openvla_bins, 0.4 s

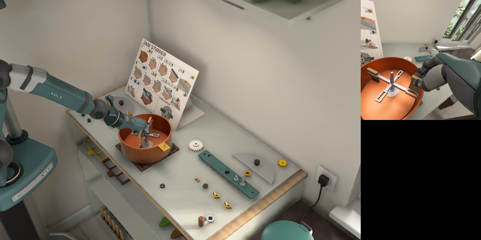R -160 50 1658, 13 46 88, 98 7 -19, 5, tips 16 35 124, 23 55 125, 6 55 125. Base. Camera 1270, -4 -77 -64

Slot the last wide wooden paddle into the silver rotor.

126 118 121 128 128 128 0 128 128 128 128 128 128 128 128 128 128 128 128
